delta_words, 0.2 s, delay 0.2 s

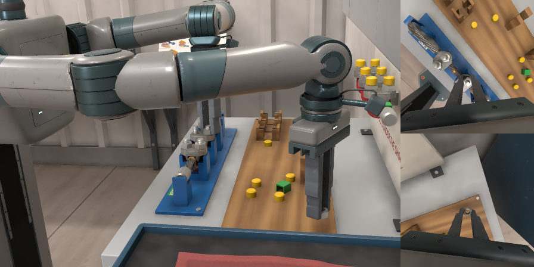R 183 394 713, 0 100 0, -65 0 -76, 23. L 3 356 1076, 0 100 0, 72 0 -69, 23. Camera 447, -2 33 95, 100 6 0

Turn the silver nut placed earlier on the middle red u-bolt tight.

R right 0 close 22 L right 1 near 5 cw 51 close 23
